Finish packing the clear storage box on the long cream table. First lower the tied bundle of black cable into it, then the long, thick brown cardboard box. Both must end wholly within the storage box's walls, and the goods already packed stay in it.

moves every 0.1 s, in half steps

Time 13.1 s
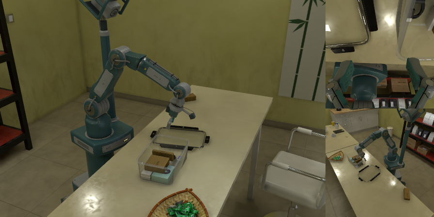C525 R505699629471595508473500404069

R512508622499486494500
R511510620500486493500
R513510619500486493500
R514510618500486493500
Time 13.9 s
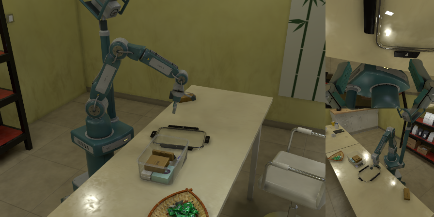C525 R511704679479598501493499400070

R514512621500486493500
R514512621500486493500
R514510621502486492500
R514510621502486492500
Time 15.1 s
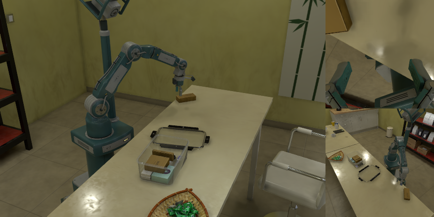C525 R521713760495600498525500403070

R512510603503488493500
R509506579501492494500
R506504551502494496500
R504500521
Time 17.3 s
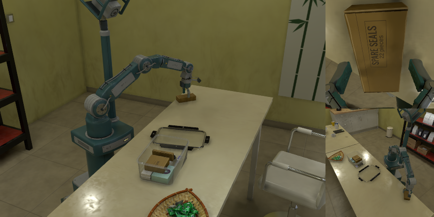C525 R535727785499600500534500406070

R499530498
R496516498
hold
hold
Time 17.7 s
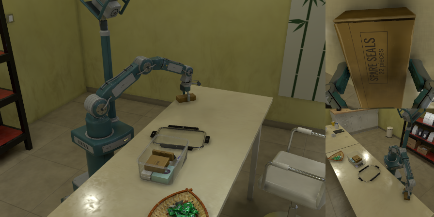C525 R535733785500600500534500406070

hold
R499496498500500500460
R499496498500500500460
R497498499500500500460
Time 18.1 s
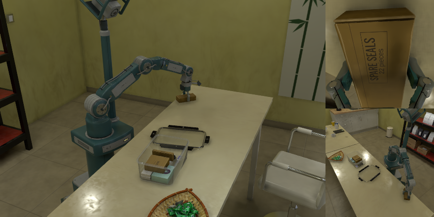C525 R535732785500600500534500406057

R497498499500500500460
R497500499500500500490
R497500499500500500490
R497500499500500500490
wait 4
R497480492500502500500
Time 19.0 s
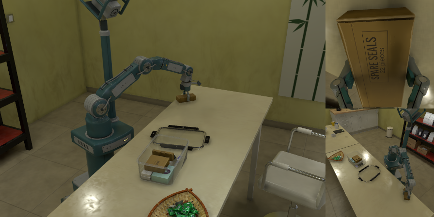C525 R535732785500600500534500406056

R494456483500504500500
R491428466500506500500
R487412449500508500500
R482416426500510500500
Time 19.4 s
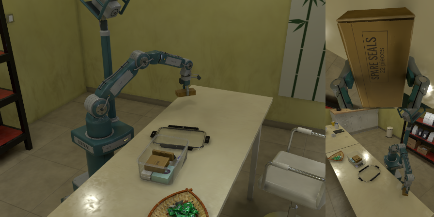C525 R534719778500600500529500404056

R478434403498512501500
R474458389498512501500
R471474381500510500500
R472484379500510500500
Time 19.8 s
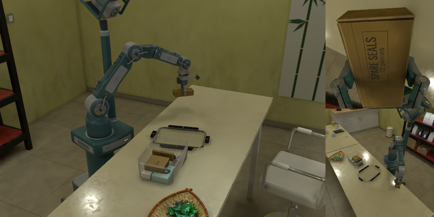C525 R529709754501600501521500402056

R472486379498510501500
R472488379498512501500
R471488381498512501500
R472486379500510500500
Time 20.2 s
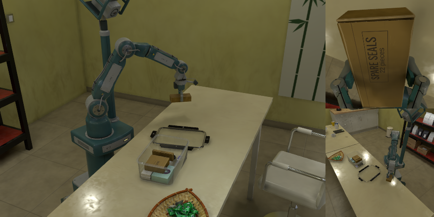C525 R522707725500600500512500401056

R472486379500510500500
R473486380498512501500
R473488380498512501500
R472488379498510501500
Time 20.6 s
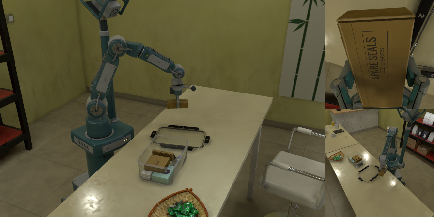C525 R517705698500600501503501400056

R472486379498510501500
R473486380497510499500
R473488380497510499500
R472488379500512500500
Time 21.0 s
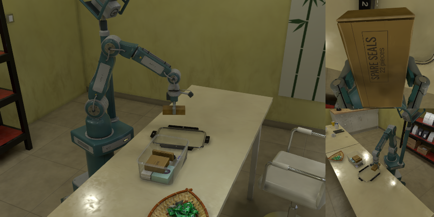C525 R511703672500600500495500400056

R471488377500512500500
R472488379498510501500
R472490379498510501500
R472492379498512501500
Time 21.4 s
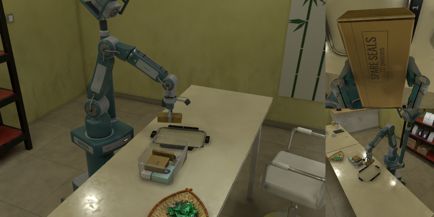C525 R505701645500600501487501401056

R472494376498512501500
R473496378498512501500
R472500379497512499500
R472500379499512498500
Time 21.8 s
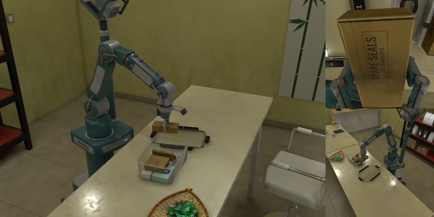C525 R500701619500600500477500403056

R472500379500512500500
R472500376498512501500
R473500380498512501500
R474500387498510501500
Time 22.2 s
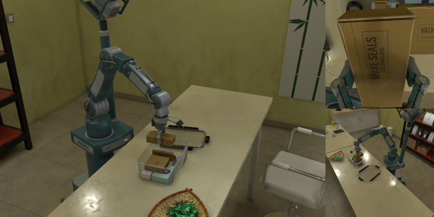C525 R494701592500600501469501405056

R475500395497510499500
R479500421499508498500
R487500449500504500500
R494500475
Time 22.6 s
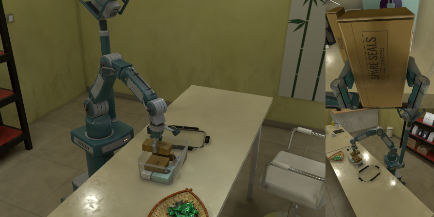C525 R491702577500600500464500407056

R497498492
hold
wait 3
R498496504
hold
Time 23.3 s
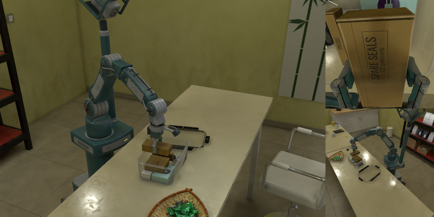C525 R491702577500600500464500407056

hold
R498498501
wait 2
R504516500
R510536501
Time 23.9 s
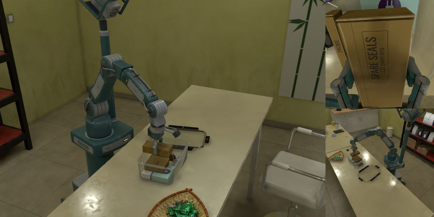C525 R492705577500600500464500407056

R507548500
R501550502499502498500
R498542501
R498524501
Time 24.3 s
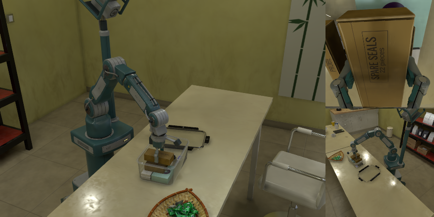C525 R493714577500600500464500407056

R498512501
R498504501
hold
hold
R498498501500498500514
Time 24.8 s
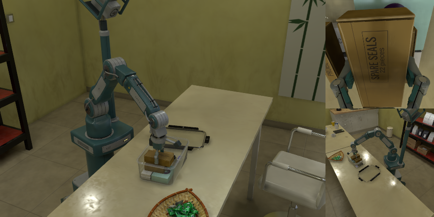C525 R493716577500600500463500407056

R497496499
hold
R498494501
R498494501
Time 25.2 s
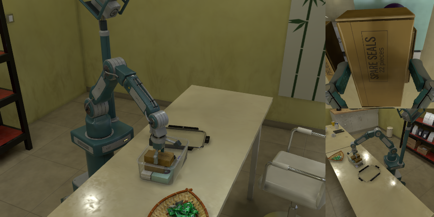C525 R493716577500600500464500407070

R498492501
R498476501
R497458502
R492434503
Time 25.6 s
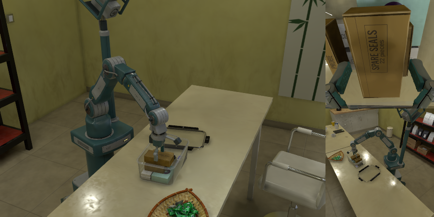C525 R492711577500600500464500407070

R486416504
R479412508
R473418510
R476434508
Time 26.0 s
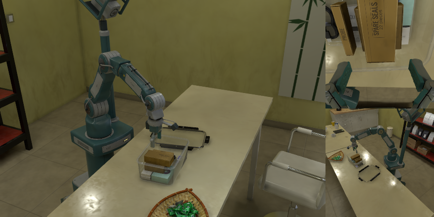C525 R488693578501600500464500407070

R484456505
R492478503
hold
R498498501
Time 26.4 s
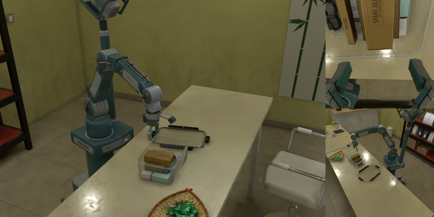C525 R487688579500600500464500407070

hold
hold
hold
hold
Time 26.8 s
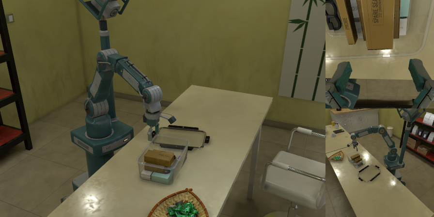C525 R487688579500600500464500407070

hold
hold
hold
hold
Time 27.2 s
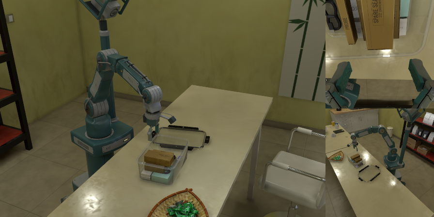C525 R487688579500600500464500407070

done
